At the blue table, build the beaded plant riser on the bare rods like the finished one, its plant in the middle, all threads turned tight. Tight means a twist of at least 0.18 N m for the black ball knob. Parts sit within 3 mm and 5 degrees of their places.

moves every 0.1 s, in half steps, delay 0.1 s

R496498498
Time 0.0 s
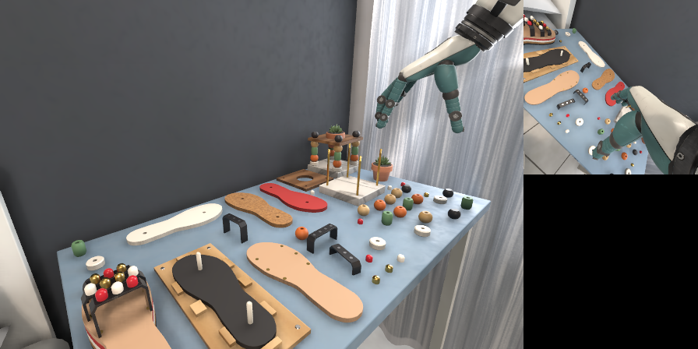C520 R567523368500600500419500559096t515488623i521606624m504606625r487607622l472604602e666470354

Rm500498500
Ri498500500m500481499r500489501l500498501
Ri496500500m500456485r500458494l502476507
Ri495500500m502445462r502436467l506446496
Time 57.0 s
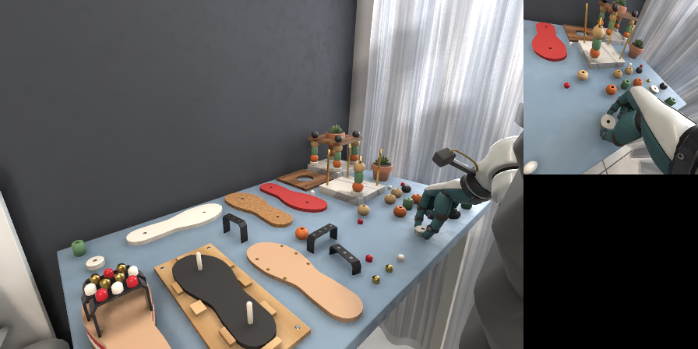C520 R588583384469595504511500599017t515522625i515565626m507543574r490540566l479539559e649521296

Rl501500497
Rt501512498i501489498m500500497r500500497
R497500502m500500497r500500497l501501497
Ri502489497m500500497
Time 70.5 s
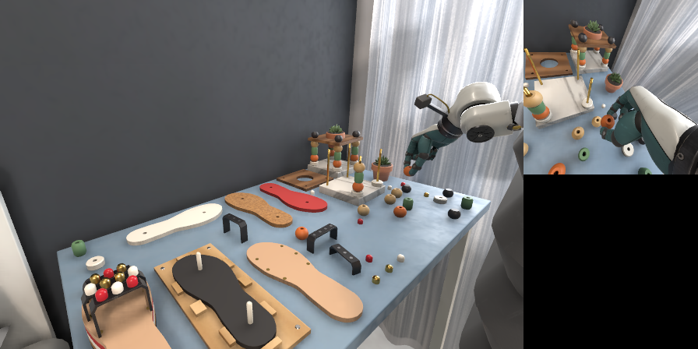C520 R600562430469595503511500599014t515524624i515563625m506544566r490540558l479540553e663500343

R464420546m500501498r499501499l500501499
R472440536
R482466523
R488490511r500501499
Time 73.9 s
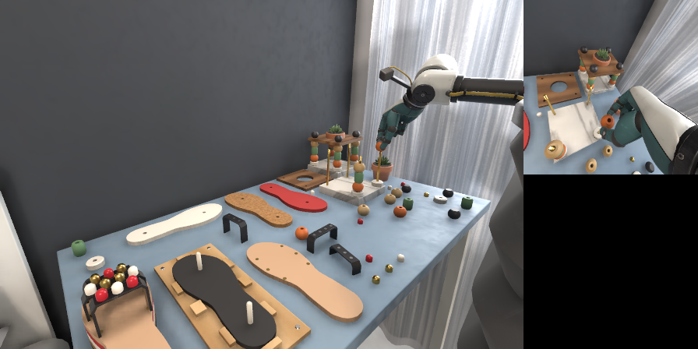C520 R585549443470595501511502599015t516524624i515563625m506545563r490542556l478541551e645509352

hold
R499514498
R499536498
R498562497
R498574497
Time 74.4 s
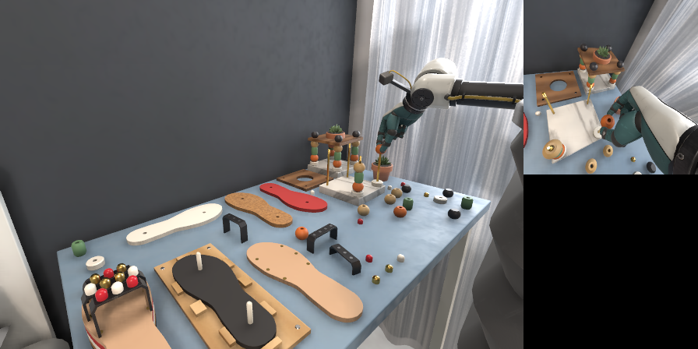C520 R585553443470595501511502599015t516524624i515563625m506545563r490542556l478541551e643511350

R499576498
R499570498
R499552498
R499532498
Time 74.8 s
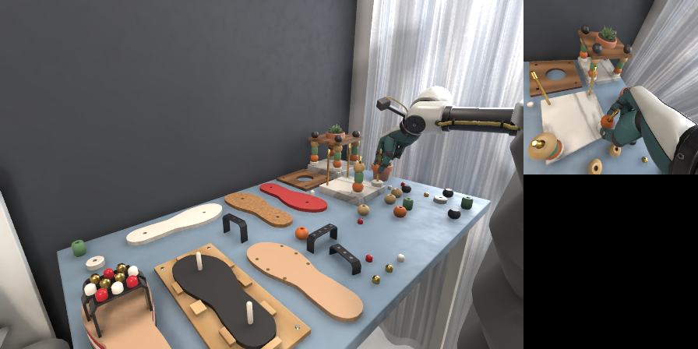C520 R585568443470595501511502599015t516524624i515563625m506545563r490542556l478541551e636517346

R499512498
hold
R499496498
hold
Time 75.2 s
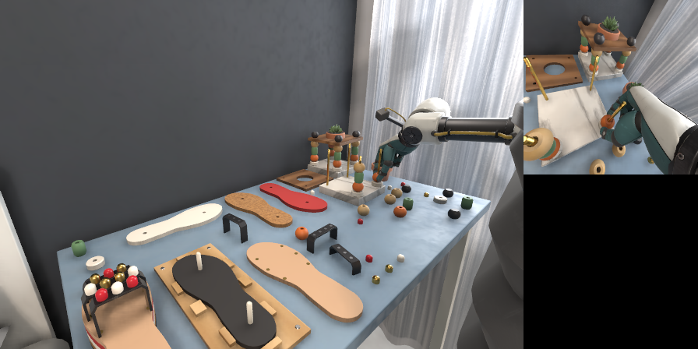C520 R585573443470595501511502599015t516524624i515563625m506545563r490542556l478541551e634519345

hold
Rt500506499i500495499
R499492498t500501500i500499500
R499476498t500498500i500502500
R499458498t500496500i500504500
R499430498t500490500i500513500m500500502r500499502l500499501
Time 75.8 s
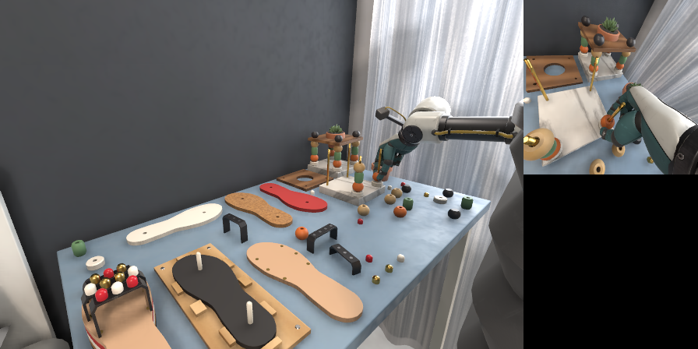C520 R585572443470595501511502599016t515523624i515564626m506545563r490542556l478541551e635518346

R500410497t500487500i500517500m500501504l500499504
R500402497t500493500m500500506r500499506l500499503
R499408496i500506500m500500506r500499504l501499506
R503430483m500499505l501499504
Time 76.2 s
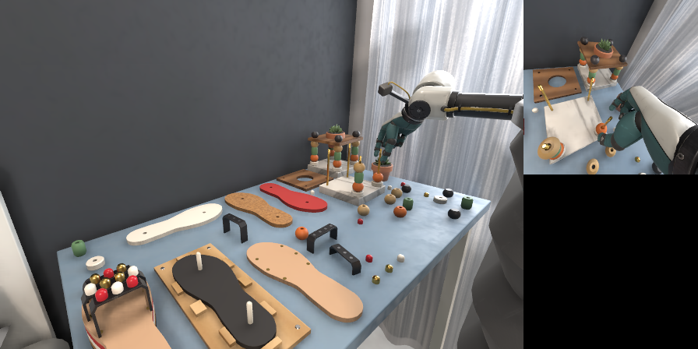C520 R585555443470595502511502599036t515512624i515580626m506546567r490541559l478540554e643512349

R508454467m500499504r500500502l501499504
R518474443501500502500m500499504r500500502l500500502
R523488423r500500502
R523510419r500500502l500500501
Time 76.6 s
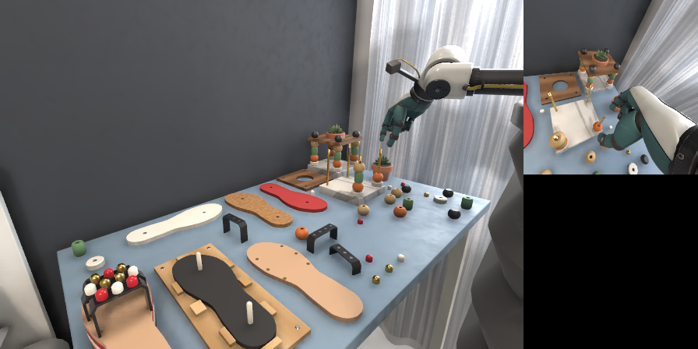C520 R588545437470595502512501599036t515512624i515581626m506544573r490540563l479539559e655502351

R517532425500498500500r500500502
R514560438
R511582450502500499500
R509592459
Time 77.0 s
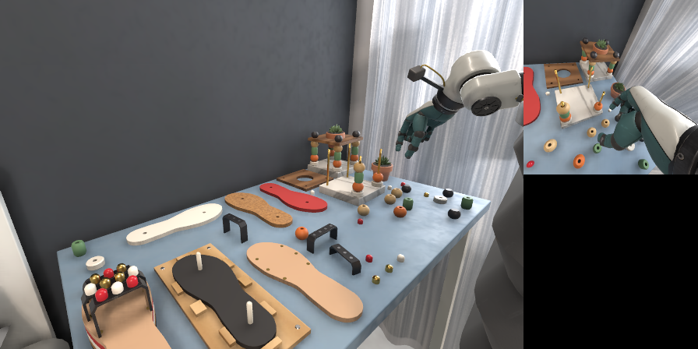C520 R592551422469595503511501599035t515512624i515581626m506544574r490540565l478539560e667493345

R508588464
R505568476
R502548489
R498524497
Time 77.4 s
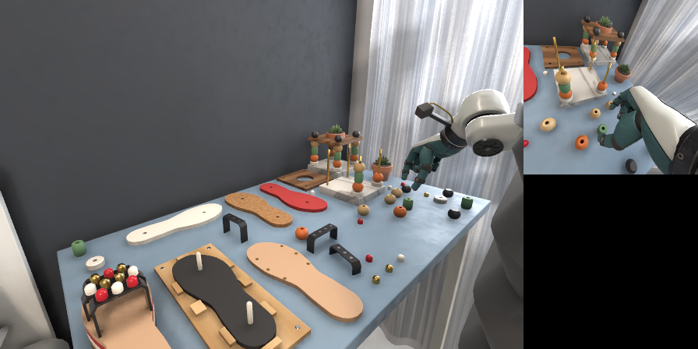C520 R594569415470595503511500599035t515512624i515581626m506544574r490540566l478539560e661509330

hold
hold
hold
hold
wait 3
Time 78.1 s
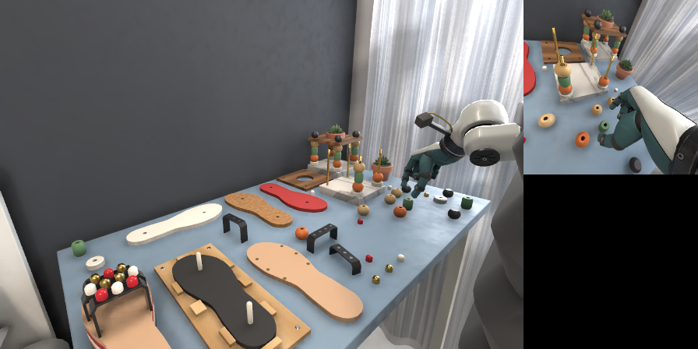C520 R594572414470595503511500599035t515512624i515581626m506544574r490540566l478539560e659512328

hold
R500512500t500505500i500495499
R500526500
R499532498i500495500
R499532498t500504500i500496500
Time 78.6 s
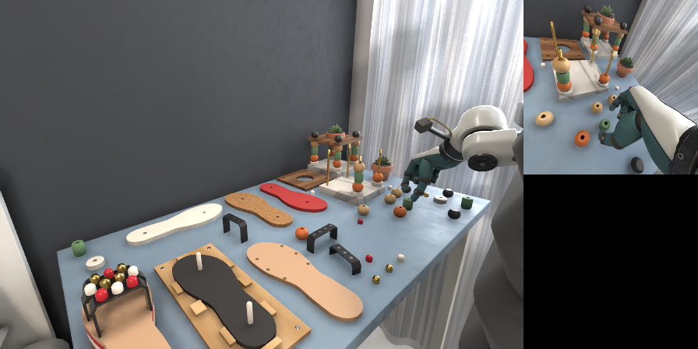C520 R595575414470595503511500599029t515516624i515577625m506544574r490540566l478539560e657513327

R499528498t500504500i500496500
R499524498i500495500
R499514498t500504500i500495500
Rt500504500i500495500
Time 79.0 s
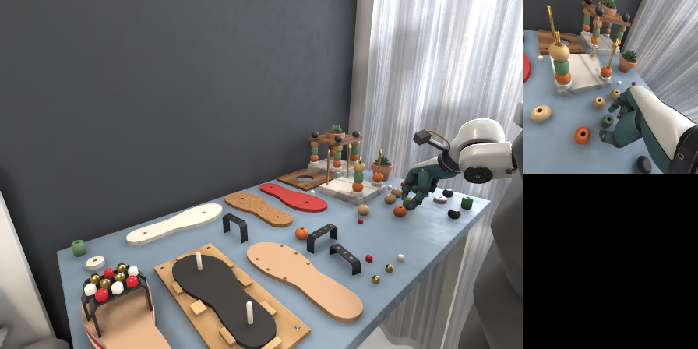C520 R595581414470595503511500599023t516520624i515572625m506544574r490540566l478539560e653517324

R497498500t500504500i500495500
Rt500504500i500495500
Rt500504500i500495500
Rt499505500i500495500
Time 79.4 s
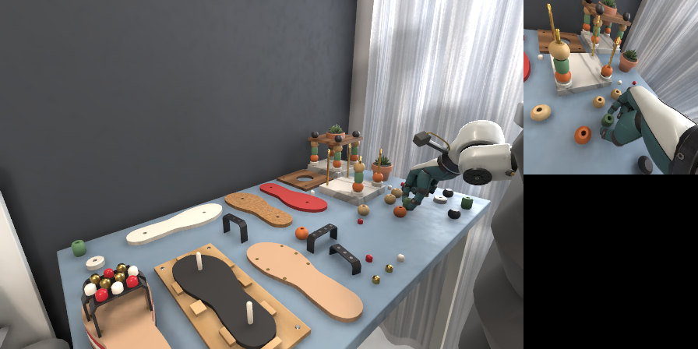C520 R595582414470595503511500599016t516524625i515567625m506544574r490540566l478539560e653517324

Rt499505500i500495500
Rt499505500i500495500
Rt500503499i500497499
Rt501507498i501493498m500500498r500500498l501500498
Rt502510497i502490496m500500497r500500497l501500497
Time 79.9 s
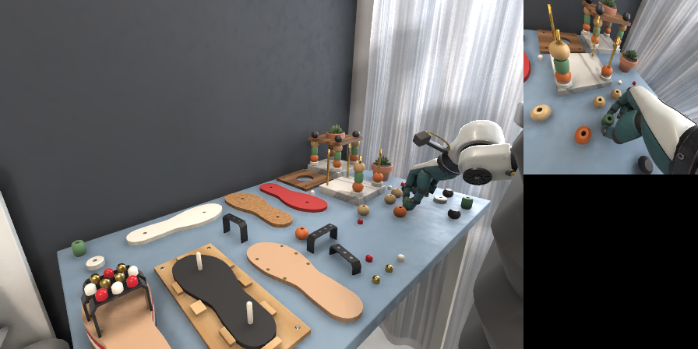C520 R595582414470595503511500599011t515528625i515563626m506544574r490540566l478539560e653517324

Rt501510497
Rt501511497i502489497m500500497r500500497l501500497
R498498501m500500497r500500497
Rm500500497l500500498
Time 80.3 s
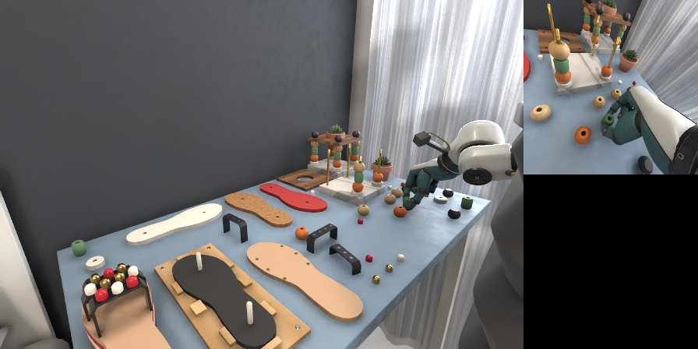C520 R595582414470595503511500599009t516528624i516562625m506544571r490540563l479539557e653517324

Rm500500497r500500497l500500498
hold
Rm500500497r500501497l500501498
hold
R497488500m500500497l500501498
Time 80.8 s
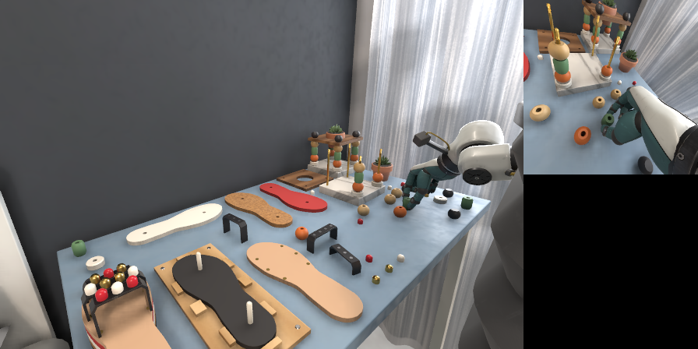C520 R595582414470595503511500599009t516529624i516562626m507544567r490540558l479540554e653517324

R497474500
R498456507m500501498r499501499l500501499
R496440518
R493430535
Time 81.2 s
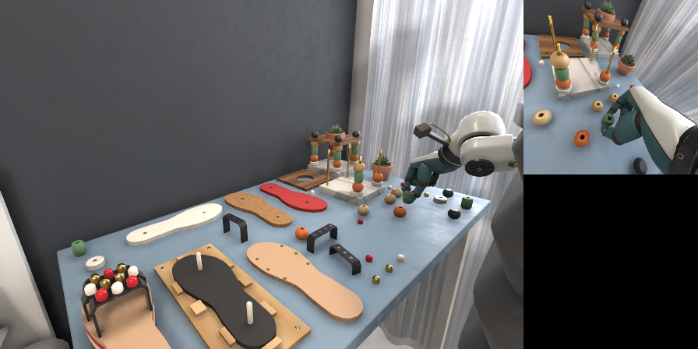C520 R595576415470595504511500599010t516529624i516562626m507545564r490541557l478541552e655515326

R491424551m500500499r500502499l500501499
R487422564
R487422567
R487422567
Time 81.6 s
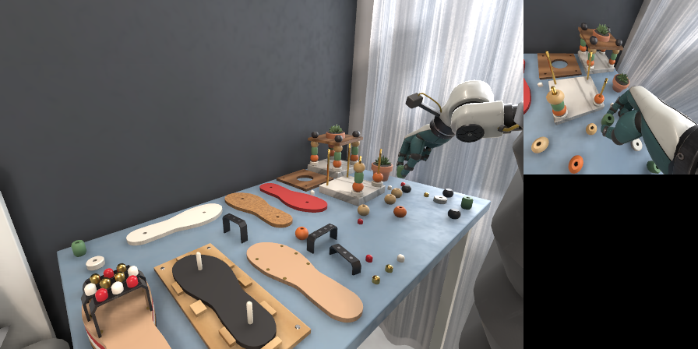C520 R593561426470595503511500599010t516529624i516562626m507545563r490543556l478542551e659507338

R489424563
R491432556
R493446545
R494466529
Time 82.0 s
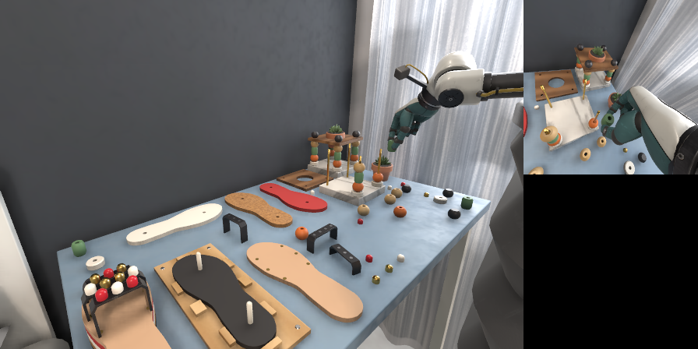C520 R591547439470595503511500599010t516529624i516562626m507545563r490543556l478542551e658500350

R495488516501500502500
hold
R498500501
R497498500
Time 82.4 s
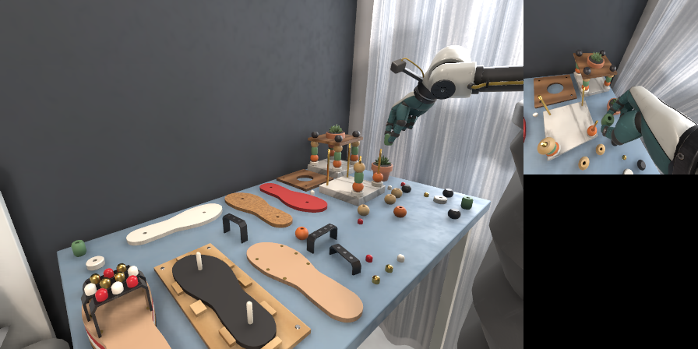C520 R590544442469595503511500599010t516529624i516562626m507545563r490543556l478542551e655500353

hold
hold
hold
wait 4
R490500500500500497500
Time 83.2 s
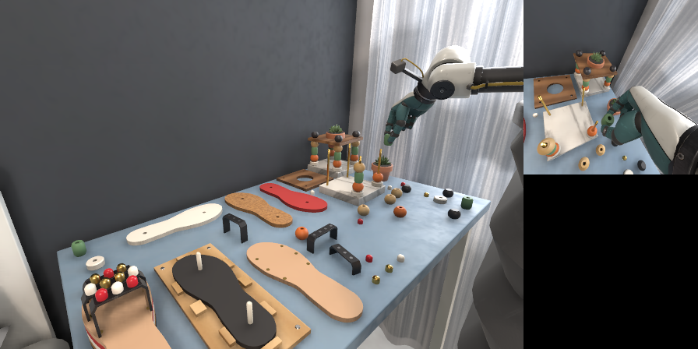C520 R590545442469595504511500599010t516529624i516562626m507545563r490543556l478542551e655500353

R480502500
R474502499502500496500
R476502498502500496500
R484504499
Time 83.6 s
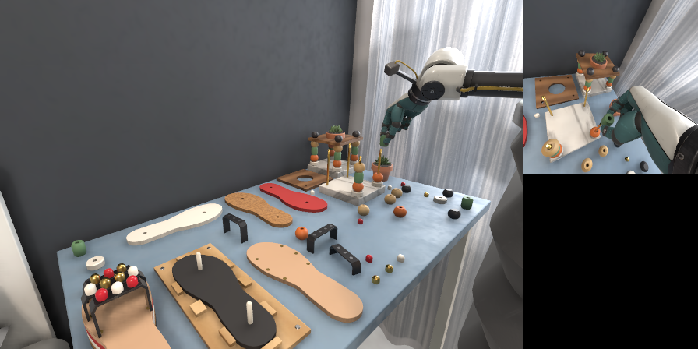C520 R587545442471595504511499599010t516529624i516562626m507545563r490543556l478542551e650506352

R493506500
R499506498
R499506498
R499506498
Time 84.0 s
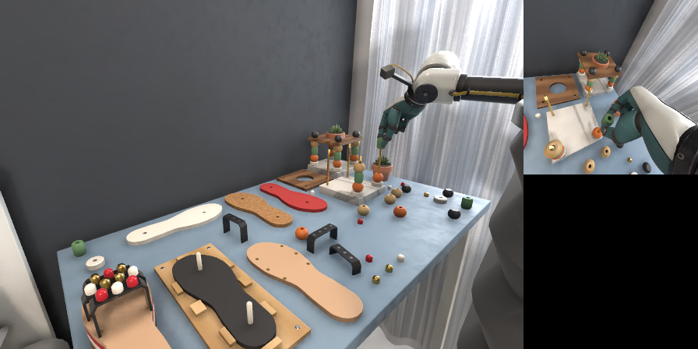C520 R586547442471596505511499599010t516529624i516562626m507545563r490543556l478542551e646509351

R499504498
hold
hold
R499498498
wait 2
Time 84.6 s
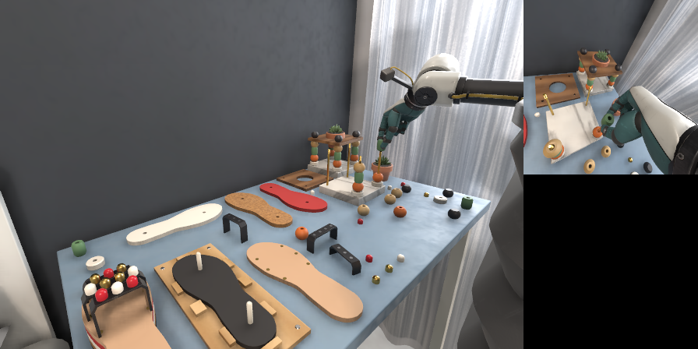C520 R586548442471596505511499599010t516529624i516562626m507545563r490543556l478542551e646510350

hold
hold
hold
R498496497
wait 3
R499510498
R499526498
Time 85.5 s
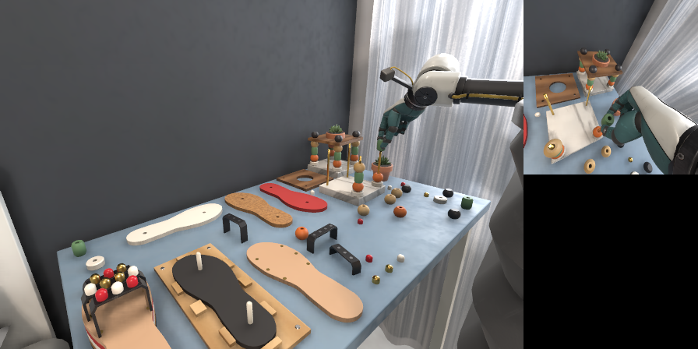C520 R586549442471596505511499599010t516529624i516562626m507545563r490543556l478542551e646510350

R499546498
R498556497
R498556497
R498548497
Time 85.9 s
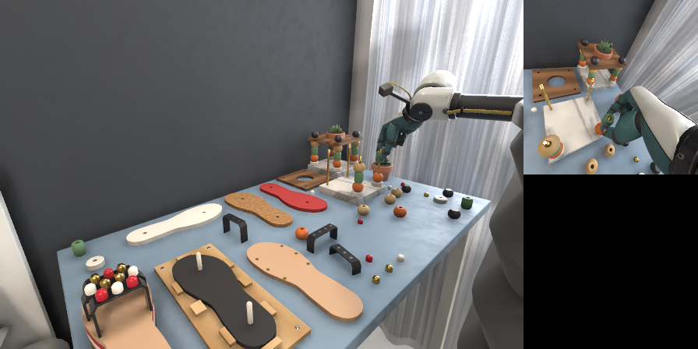C520 R586557442472596504511499599010t516529624i516562626m507545563r490543556l478542551e642514347

R500534497
R500524497
hold
R498502497
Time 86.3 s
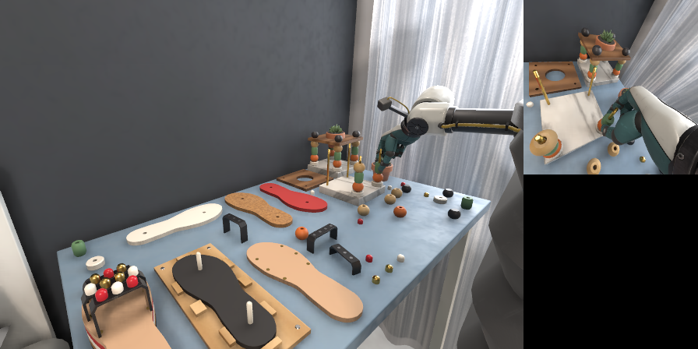C520 R586565442471596505511499599010t516529624i516562626m507545563r490543556l478542551e638517345

hold
hold
R499496498t501507499i501491498
R499492498t500502499i500497499
R500478497t500499500i500501500
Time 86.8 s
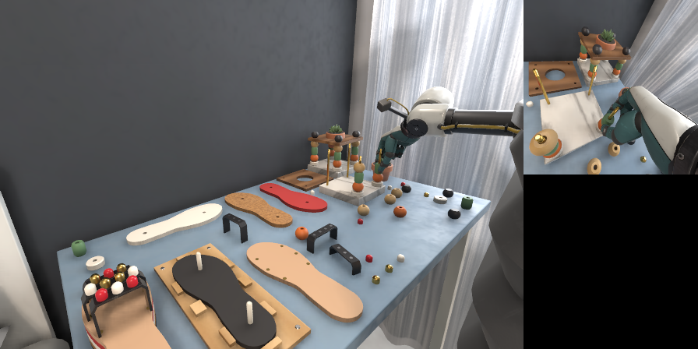C520 R586566442471596505511499599010t516529624i516562626m507545563r490543556l478542551e638517345

R500458497t500497500i500503500
R499434498t500495500i500505500
R499420498t500484500i500518499m500499505r500498504l501498503
R499426498t500483500i500520499m500498507l500499503
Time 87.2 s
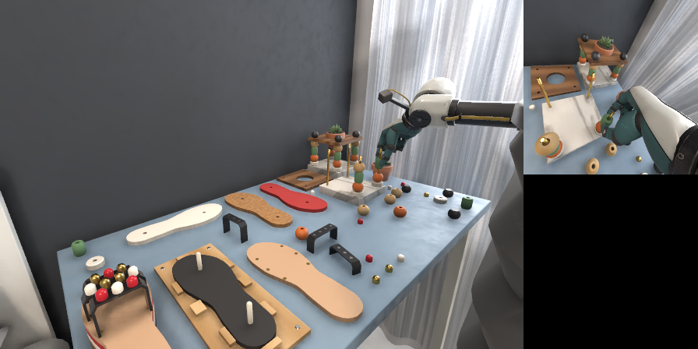C520 R586559442471596505511499599014t516526624i516566626m507545562r490543556l478542551e641515347

R502448496i500514499m500499508r500498507l501498506
R509484491m500500506r500500504l500499504
R513514488m500500505r500500504
R520546480r500500502l500500502
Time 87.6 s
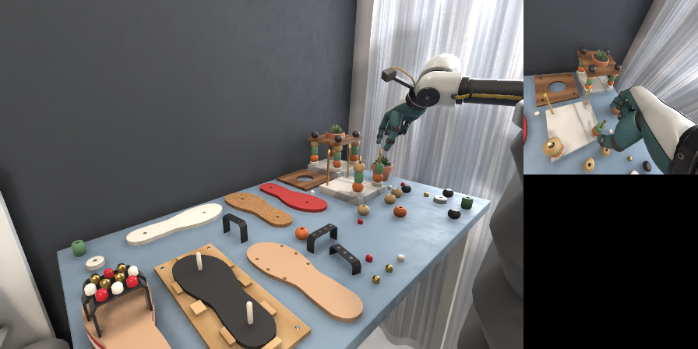C520 R587549441472596505511499599039t516510624i516584625m507544571r490541562l478540556e648509350

R528572474498500501500r500500502
R533584471498500504500t499500500r500500502l501500502
R532582472
R525566477r500499501
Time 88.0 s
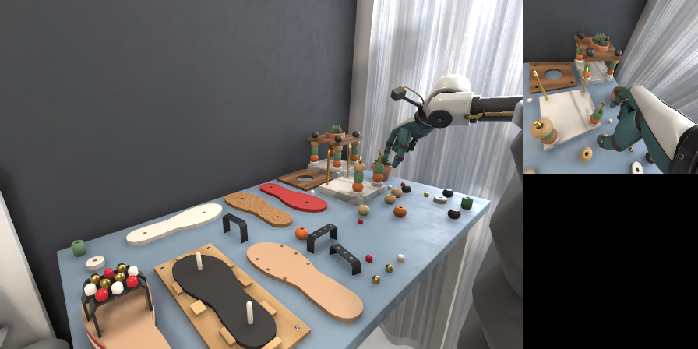C520 R592562437470595504511500599040t515509624i516584625m507543574r490541565l478540558e651510344

R515542484
R506520491
R500506497500500500500
hold
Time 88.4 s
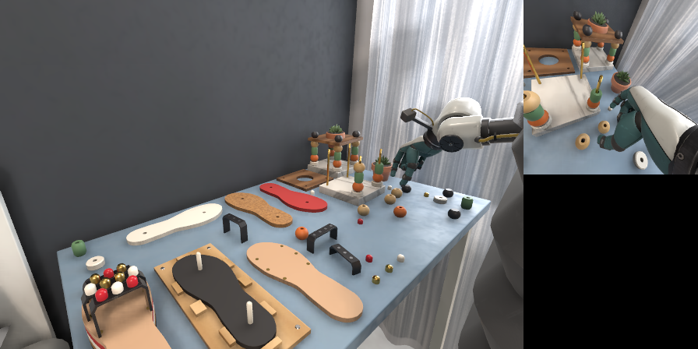C520 R596572434470595504511500599040t515509624i516584625m507543574r490540566l479540559e651513339

hold
hold
hold
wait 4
R499512498t500505500i499494500
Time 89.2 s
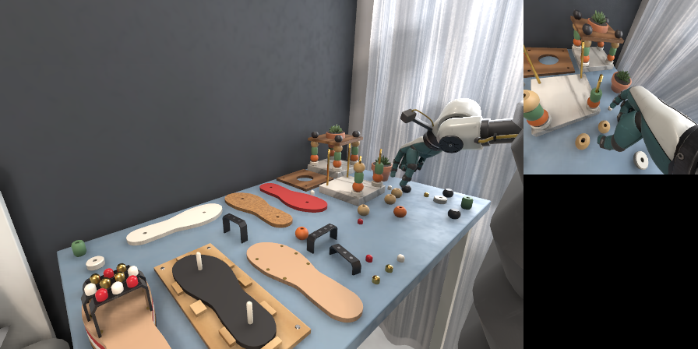C520 R596572434469595503511500599040t515509624i516584625m507543574r490540566l479540559e651513339

R500526497
R500534497i499494500
R502532499t500504500i500495500
R499528498i500495500
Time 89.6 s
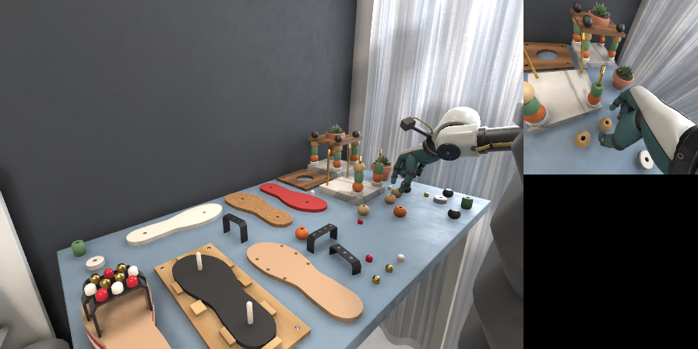C520 R596577434469595503511500599033t515513624i515578625m507543574r490540566l479540559e648515338

R499524498t500504500
Rt500504500i500496500
R499504498t500504500i500496500
Rt500504500i500496500
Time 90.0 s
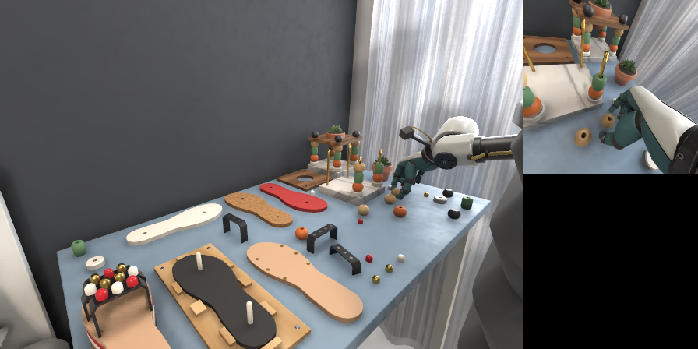C520 R597582434469595503511500599025t515518624i515573625m507543574r490540566l479540559e645518337

Rt500504500i500496500
Rt500504500i500496500
Rt500504500i500496500
Rt500504500i500496500
Rt500504500i500496500
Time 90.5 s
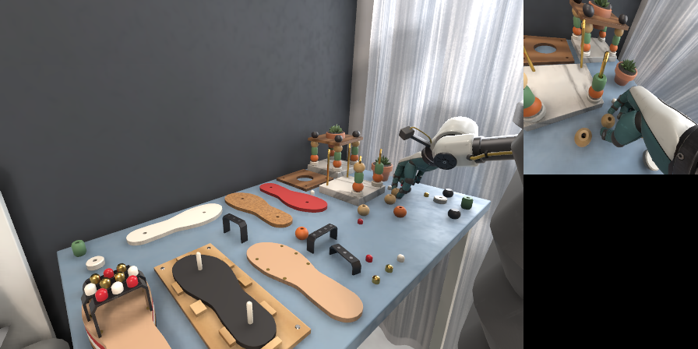C520 R596583434469595503511500599016t515524624i515567625m507543574r490540566l479540559e645518337

Rt500504500i500496500
Rt500502500i500498500
Rt500506498i501494498m499500498r500500498l500500499
R499488498t501509497i502491497m500500497r500500497l500500497
R499474498t501509498m500500497
R498452501t501511498i501491498m500500497r500500497
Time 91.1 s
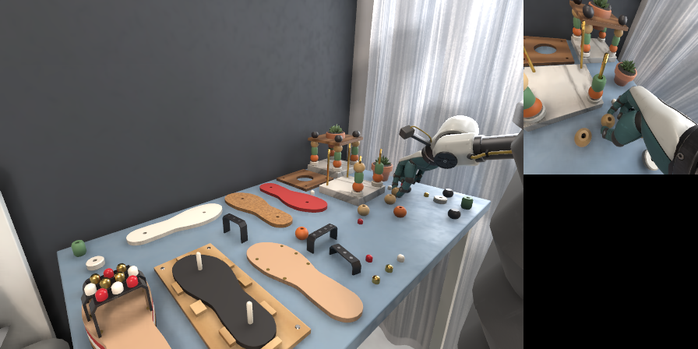C520 R597581434469595504511500599013t515526624i516565625m506543572r490540564l479540557e645517337

R496432505t501510498m500500497r500500497l501501498
R491412511m500500497l501501498
R488404514i501490497m500500497r500500497l501501498
R484400519m500500497l500500498
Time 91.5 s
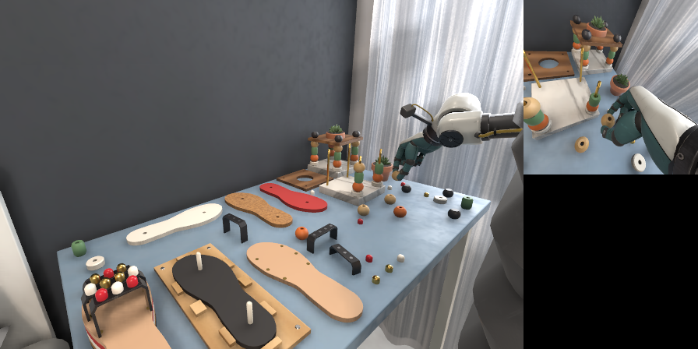C520 R596569435469595504511500599013t515526624i515565625m507543569r490540561l479540555e652512341

R480402524m500500497r500501497l500500498
R480414524
R483430520m500501497l500501498
R488456514
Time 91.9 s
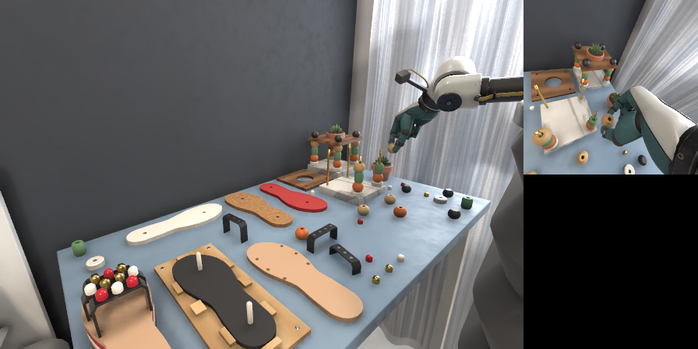C520 R593550439469595504511500599013t515526624i515565625m507544565r490541558l479541553e657501350

R491480509r499501499
hold
hold
Rr500501499
